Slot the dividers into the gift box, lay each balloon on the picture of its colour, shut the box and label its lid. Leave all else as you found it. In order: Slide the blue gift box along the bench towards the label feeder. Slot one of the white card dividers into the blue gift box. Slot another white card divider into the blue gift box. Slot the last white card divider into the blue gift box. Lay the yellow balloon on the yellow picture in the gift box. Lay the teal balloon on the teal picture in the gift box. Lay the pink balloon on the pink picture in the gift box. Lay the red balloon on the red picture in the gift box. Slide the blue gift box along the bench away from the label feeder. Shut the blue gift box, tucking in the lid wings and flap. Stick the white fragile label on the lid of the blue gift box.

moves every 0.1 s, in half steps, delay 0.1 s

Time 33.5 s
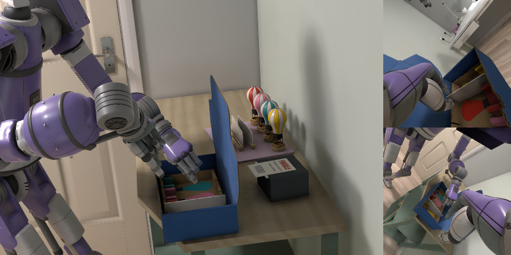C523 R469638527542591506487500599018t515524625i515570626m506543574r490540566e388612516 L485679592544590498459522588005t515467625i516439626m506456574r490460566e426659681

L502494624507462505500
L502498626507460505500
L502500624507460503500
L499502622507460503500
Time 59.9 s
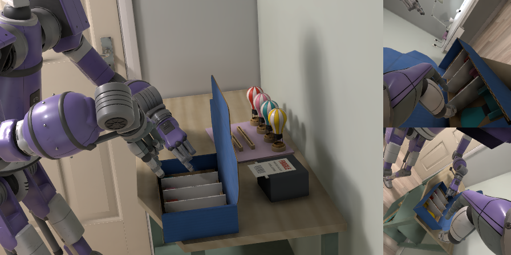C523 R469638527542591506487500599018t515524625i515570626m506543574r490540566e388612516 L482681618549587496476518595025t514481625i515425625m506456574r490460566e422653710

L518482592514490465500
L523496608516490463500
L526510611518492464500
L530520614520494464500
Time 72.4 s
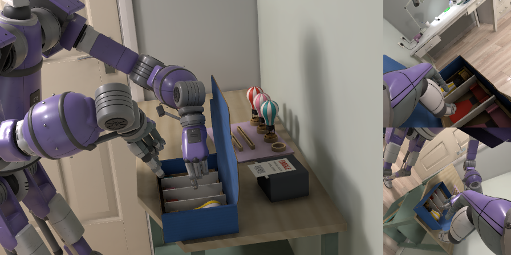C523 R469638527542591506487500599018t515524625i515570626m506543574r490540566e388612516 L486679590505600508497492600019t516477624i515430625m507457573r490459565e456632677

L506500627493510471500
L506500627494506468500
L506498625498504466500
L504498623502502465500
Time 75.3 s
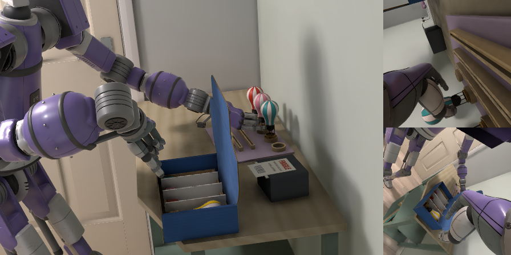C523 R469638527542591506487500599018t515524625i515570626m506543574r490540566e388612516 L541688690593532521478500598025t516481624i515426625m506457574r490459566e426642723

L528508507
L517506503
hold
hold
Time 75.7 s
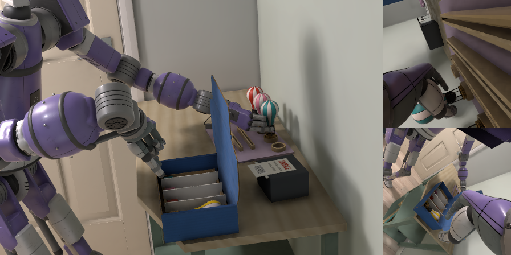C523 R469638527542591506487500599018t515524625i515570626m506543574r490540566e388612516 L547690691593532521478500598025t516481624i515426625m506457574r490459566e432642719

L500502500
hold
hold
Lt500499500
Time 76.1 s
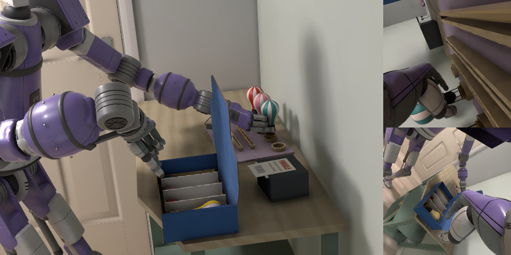C523 R469638527542591506487500599018t515524625i515570626m506543574r490540566e388612516 L547691691593532521478500598025t516481624i515426625m506457574r490459566e432642718

Lt500495500i500505500
L500498502
Li500505500
Lt500497500i500505500
Lt500497500i500505500
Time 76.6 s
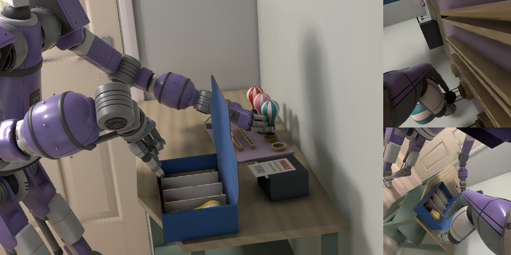C523 R469638527542591506487500599018t515524625i515570626m506543574r490540566e388612516 L547690691593532521478500598018t516476624i515430625m507457574r490459566e432642719

Lt499497500i499500500
Li500504499
Lt500492498i501510497m500500498r500500498
Lt501487497i502515496m500500497r500500497
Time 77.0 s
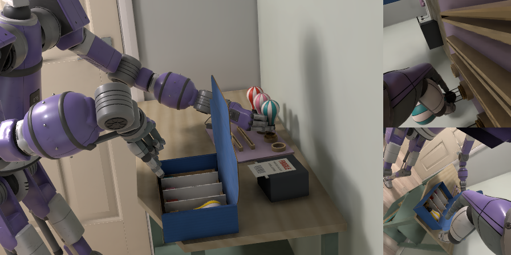C523 R469638527542591506487500599018t515524625i515570626m506543574r490540566e388612516 L547690691593532521478500598016t515475624i515432626m507457574r490459566e432642719

Lm500500497
Lt501486496m500500497r500500497
Li502511497m500500497r500500497
Lm500500497
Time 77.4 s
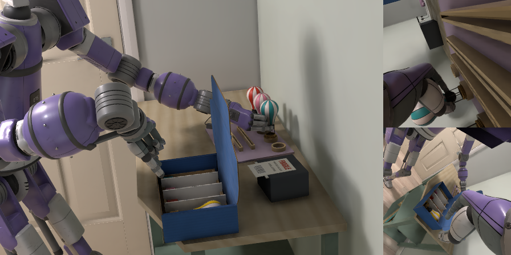C523 R469638527542591506487500599018t515524625i515570626m506543574r490540566e388612516 L547690691593532521478500598012t515473624i515436624m507456570r490459562e432642719

Lt501487497i502512497m500500497r500500497
hold
L500498500m500500497r500499497
L500494500
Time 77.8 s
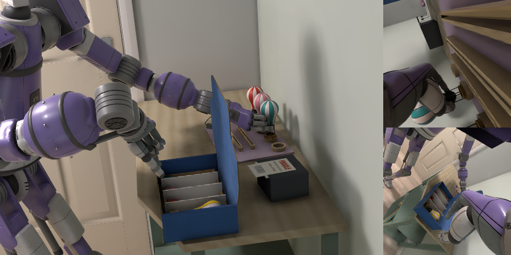C523 R469638527542591506487500599018t515524625i515570626m506543574r490540566e388612516 L547690691593532521478500598011t515472624i516436625m507456566r490459559e432642719

L500484500
L498470498m500499498r500499499
L491460495498500500500
L482456489497498505500
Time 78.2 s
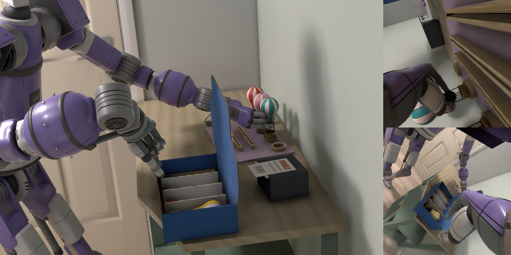C523 R469638527542591506487500599018t515524625i515570626m506543574r490540566e388612516 L547687691593532521478500598012t515472624i516436625m507456564r490458556e432640721

L461464476496498513500
L439476464493496519500
L419488457492494524500
L408492451491492528500
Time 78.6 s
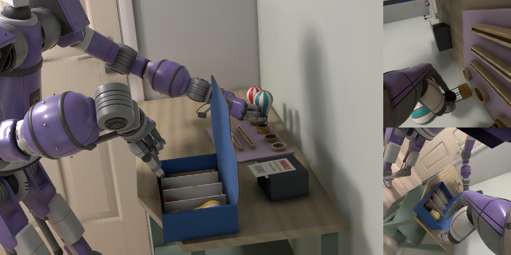C523 R469638527542591506487500599018t515524625i515570626m506543574r490540566e388612516 L539680687589540522476501597012t515473624i516436625m507455563r490457556e429634730

L402496450491494532500
L402496450492494536500
L402496452492494536500
L402494450492494538500
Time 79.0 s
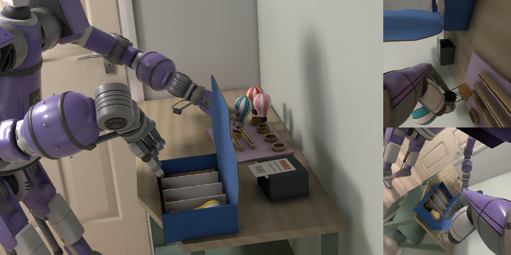C523 R469638527542591506487500599018t515524625i515570626m506543574r490540566e388612516 L519680677577559523471500596012t515473624i516436625m507455563r490457556e425626738

L402494452491496540500
L405490454491496542500
L406488450492498544500
L409486445492500544500
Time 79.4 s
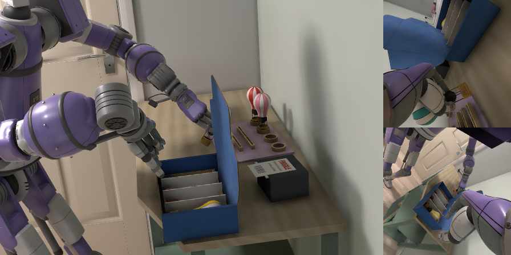C523 R469638527542591506487500599018t515524625i515570626m506543574r490540566e388612516 L497679668557579522468497595012t515473624i516436625m507455563r490457556e425621741

L420484439488504545500t502487496
L433480429486508547500
L453478417484510548500
L477476407481512544500
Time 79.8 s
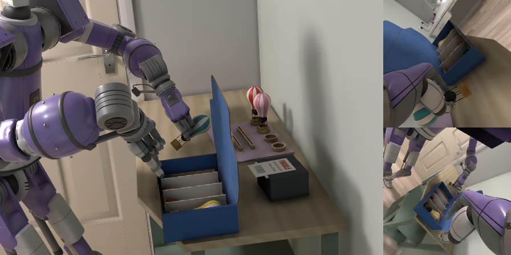C523 R469638527542591506487500599018t515524625i515570626m506543574r490540566e388612516 L479677655528595515471494596012t516472624i516436625m507455563r490457556e429621739

L498478397479514544500
L516484398479516540500
L524496408481516532500
L527510422482512526500
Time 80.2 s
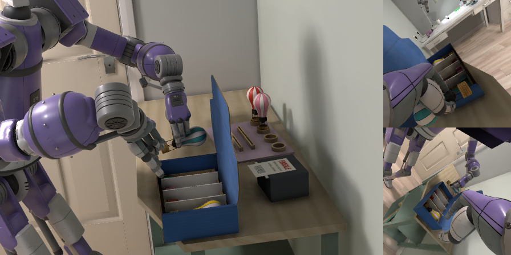C523 R469638527542591506487500599018t515524625i515570626m506543574r490540566e388612516 L475673635498600501482499598012t516472624i516436625m507455563r490457556e441629724

L522526449489508516500
L513538471494504509500
L506538489
L502530498498500500500
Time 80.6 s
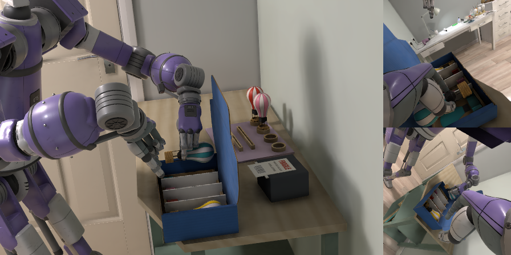C523 R469638527542591506487500599018t515524625i515570626m506543574r490540566e388612516 L479678622484598493489505599012t516472624i516436625m507455563r490457556e446634711

L500518500
hold
hold
hold
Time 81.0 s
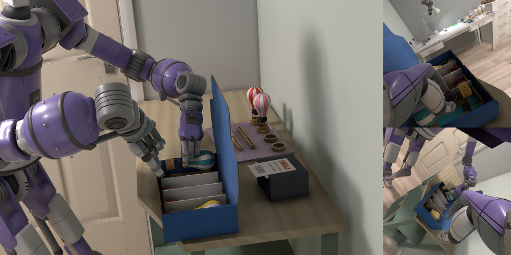C523 R469638527542591506487500599018t515524625i515570626m506543574r490540566e388612516 L479682622484598492489506599012t516472624i516436625m507455563r490457556e445636710

L500504500500500498500
L500510500501500496500
L500518500501502494500
L498524498501504492500
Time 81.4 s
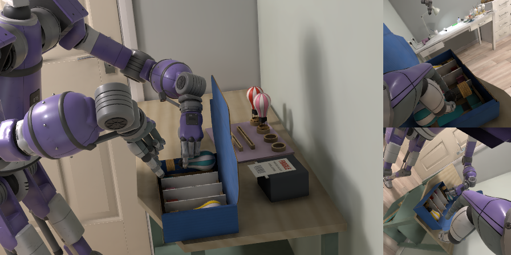C523 R469638527542591506487500599018t515524625i515570626m506543574r490540566e388612516 L479683622485599492489506599012t516472624i516436625m507455563r490457556e444636710

L498528498501504492500
L500526500
L500520502
L500514500500500498500
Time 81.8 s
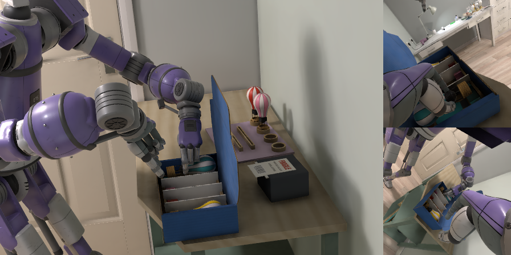C523 R469638527542591506487500599018t515524625i515570626m506543574r490540566e388612516 L479688622489599493492506599012t516472624i516436625m507455563r490457556e443638710

hold
hold
hold
L500500500t500493499i500506499
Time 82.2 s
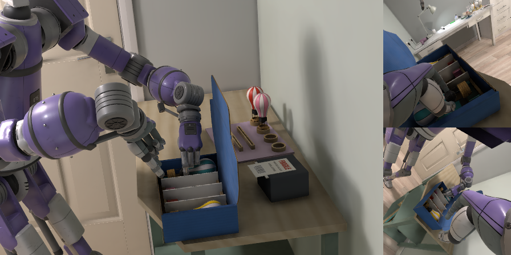C523 R469638527542591506487500599018t515524625i515570626m506543574r490540566e388612516 L479690622490599493492506599012t516472624i516436625m507455563r490457556e443639709

Lt501500500i500501500
Lt500501500i500499500
Lt500501500i501499500
Lt500501500i501498500
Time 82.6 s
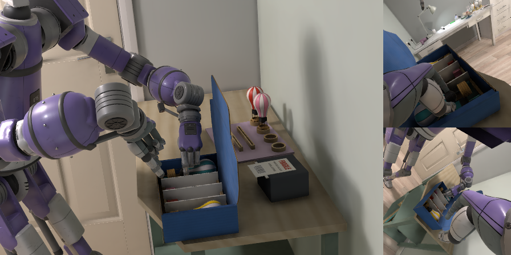C523 R469638527542591506487500599018t515524625i515570626m506543574r490540566e388612516 L479690622490599493492506599014t516474624i516435625m507455563r490457556e443639709

Lt500502500i500498500
hold
Li500498500m500500502r500501502
hold
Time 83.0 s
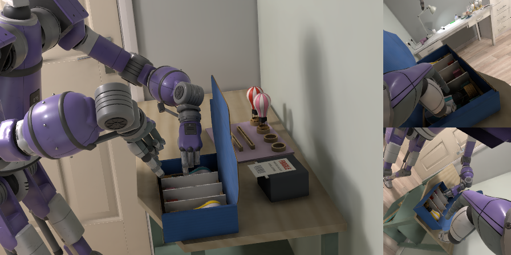C523 R469638527542591506487500599018t515524625i515570626m506543574r490540566e388612516 L479690622490599493492506599017t516476624i516432625m507455563r490457556e443639709

Li500499500r500500501
hold
L500498500t499501500i499499500
L500494500
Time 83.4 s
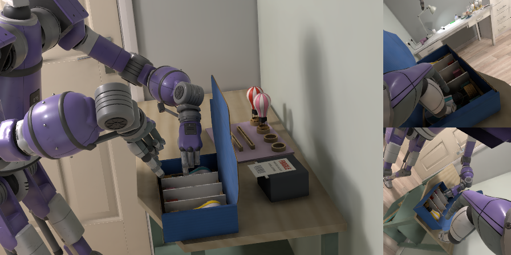C523 R469638527542591506487500599018t515524625i515570626m506543574r490540566e388612516 L479690622490599493492506599018t516476624i516432625m507455565r490458557e443639709

L500488500
L500480500i500499500
L500470502i500499500m500501504r500501504
L504462509501500496500i500499500m500500506r500501505
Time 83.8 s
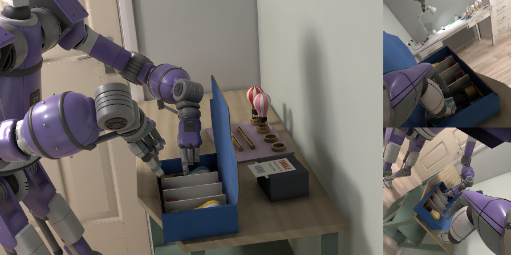C523 R469638527542591506487500599018t515524625i515570626m506543574r490540566e388612516 L479687622490599493492506599019t516477624i515431625m507455565r490458558e443638710

L506454523500498490500i500499500m500500506r500502506
L510460545500498480500m499500505r500501504
L513476573502496467500r500500503
L519494594504494457500r500500502
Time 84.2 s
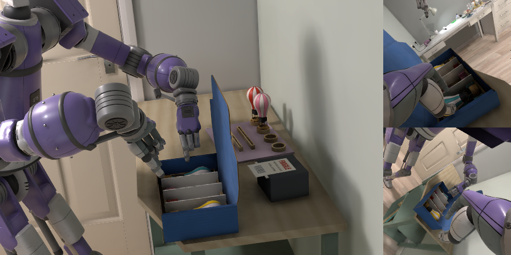C523 R469638527542591506487500599018t515524625i515570626m506543574r490540566e388612516 L481679628501600493491507599019t516477624i515429625m506456572r490460564e443634716

L523506610505494450500m500500501
L530514612509494448500m500500501
L536518613511494447500
L548520609511494449500m500500501
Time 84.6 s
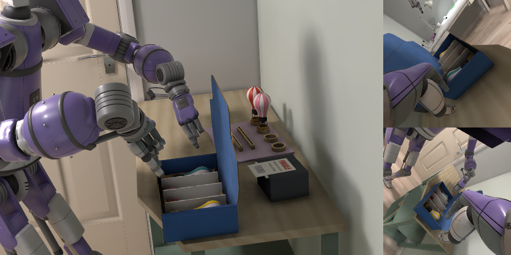C523 R469638527542591506487500599018t515524625i515570626m506543574r490540566e388612516 L488680651536593499489506599019t516477624i515429625m506456574r490460566e431626734

L559520601512494451500
L568518596512494451500
L576518594512494451500
L577516592510494454500
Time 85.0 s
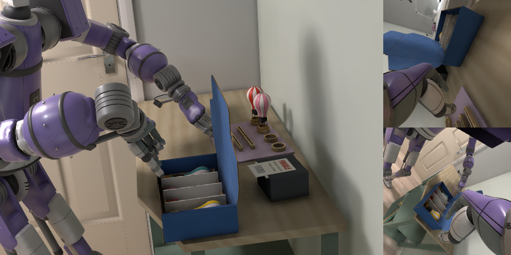C523 R469638527542591506487500599018t515524625i515570626m506543574r490540566e388612516 L502683672566575507486502599019t516477624i515429625m506457574r490460566e422620743

L577514592510494456500
L576512596510494454500
L572512597510492454500
L565514592509492458500
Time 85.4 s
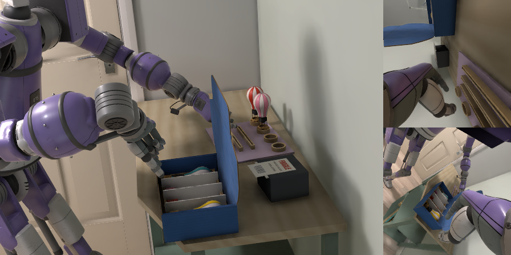C523 R469638527542591506487500599018t515524625i515570626m506543574r490540566e388612516 L519684691586549514484501599019t516477624i515429625m506457574r490460566e417627742

L557514579508492464500
L547514557506494475500
L532514529503496485500
L519510513
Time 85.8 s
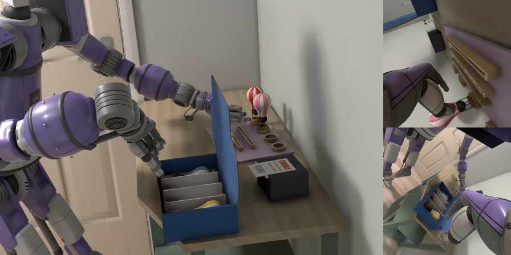C523 R469638527542591506487500599018t515524625i515570626m506543574r490540566e388612516 L530686706594528519480500598019t516477624i515429625m506457574r490460566e415637735

L507506503
L502500502500498500500
hold
hold
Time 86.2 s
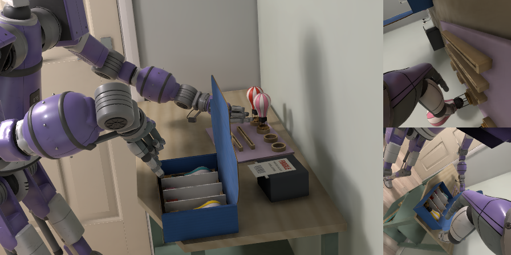C523 R469638527542591506487500599018t515524625i515570626m506543574r490540566e388612516 L531687707594526520479500598019t516477624i515429625m506457574r490460566e417639733

L506502501t500504500i500497500
L517504503
L529508505
L538512508
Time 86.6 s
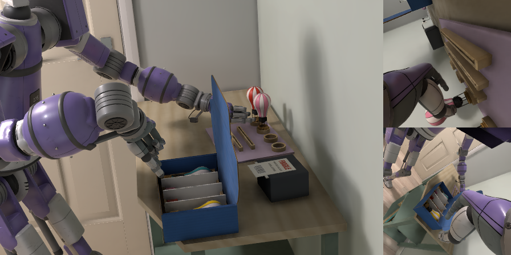C523 R469638527542591506487500599018t515524625i515570626m506543574r490540566e388612516 L534688708594526521479500598024t515480624i516427625m506456574r490460566e419639732

L542512509
L540510509
L528506507
L517504503
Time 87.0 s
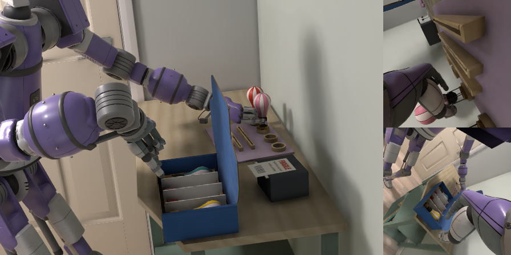C523 R469638527542591506487500599018t515524625i515570626m506543574r490540566e388612516 L542690709594526521479500598024t515481624i515426625m506456574r490460566e427638727

hold
hold
hold
Lt500495500i500504500
hold
